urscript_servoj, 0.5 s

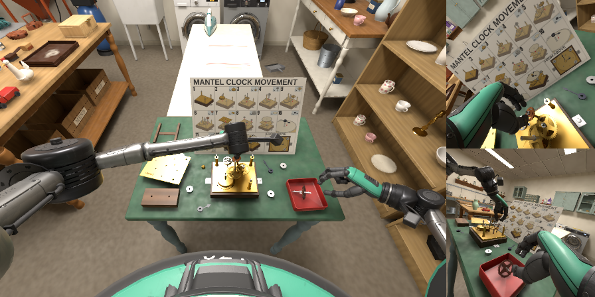R joints -19 35 17 85 116 -68 -71, 349 -326 948, 13 64 -75, 75 43 50, 23, tips 15 28 125, 24 66 125, 6 65 125, -10 40 66, -21 39 59. L joints 57 17 -86 93 22 -78 81, 465 -45 975, 1 0 -100, -100 0 -1, 15, tips 15 -32 124, 24 -62 125, 6 -62 125, -9 -41 66, -21 -39 60. Torso joints 437. Base. Head 0 52. Camera 77 0 1490, 62 0 -78, 0 -100 0
servoj([-0.3371, 0.6176, 0.2904, 1.4877, 2.0170, -1.1935, -1.2395]) # right
rq_move(195) # right
set_thumb([0.015, 0.028, 0.125]) # right
set_index([0.024, 0.066, 0.125]) # right
set_middle([0.006, 0.065, 0.125]) # right
set_ring([-0.010, 0.040, 0.066]) # right
set_little([-0.021, 0.039, 0.059]) # right
servoj([1.0002, 0.2976, -1.4952, 1.6171, 0.3759, -1.3658, 1.4146]) # left
rq_move(216) # left
set_thumb([0.015, -0.032, 0.124]) # left
set_index([0.024, -0.062, 0.125]) # left
set_middle([0.006, -0.062, 0.125]) # left
set_ring([-0.009, -0.041, 0.066]) # left
set_little([-0.021, -0.039, 0.060]) # left
set_torso([0.437])
set_base([0.000, 0.000, 0.0000])
set_head([0.0015, 0.8993])

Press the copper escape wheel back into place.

rq_move(194) # right
set_thumb([0.015, 0.029, 0.124]) # right
set_middle([0.006, 0.066, 0.125]) # right
set_little([-0.022, 0.039, 0.059]) # right
servoj([0.9750, 0.2889, -1.5076, 1.5784, 0.3483, -1.3294, 1.4222]) # left
rq_move(215) # left
set_thumb([0.015, -0.031, 0.124]) # left
set_middle([0.006, -0.061, 0.125]) # left
set_ring([-0.010, -0.040, 0.065]) # left
set_base([0.000, 0.000, 0.0004])
set_head([0.0004, 0.8982])
